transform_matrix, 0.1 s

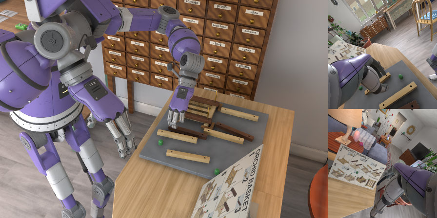R 491 -219 434, 0 0 -100, 100 0 0, 96, tips 15 -12 123, 21 106 124, 4 106 125, -13 107 122. L 385 206 125, -1 -1 -100, -28 96 -1, 26, tips 15 -27 124, 24 -67 125, 6 -69 125, -10 -41 66. Base. Camera 882 -581 927, -45 64 -63, 81 59 3
right matrix: -0.001 1.000 0.001 0.491 1.000 0.001 0.003 -0.219 0.003 0.001 -1.000 0.434; gripper: 0.096; thumb: 0.015 -0.012 0.123; index: 0.021 0.106 0.124; middle: 0.004 0.106 0.125; ring: -0.013 0.107 0.122
left matrix: -0.960 -0.281 -0.009 0.385 -0.281 0.960 -0.012 0.206 0.012 -0.009 -1.000 0.125; gripper: 0.026; thumb: 0.015 -0.027 0.124; index: 0.024 -0.067 0.125; middle: 0.006 -0.069 0.125; ring: -0.010 -0.041 0.066
base: 0.000 0.000 0.000

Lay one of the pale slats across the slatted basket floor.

right matrix: -0.001 1.000 0.001 0.491 1.000 0.001 0.002 -0.219 0.002 0.001 -1.000 0.434
left matrix: -0.947 -0.321 -0.003 0.378 -0.321 0.947 -0.004 0.223 0.004 -0.003 -1.000 0.087; gripper: 0.022; thumb: 0.015 -0.031 0.123; index: 0.024 -0.065 0.125; middle: 0.006 -0.067 0.125; ring: -0.010 -0.040 0.065
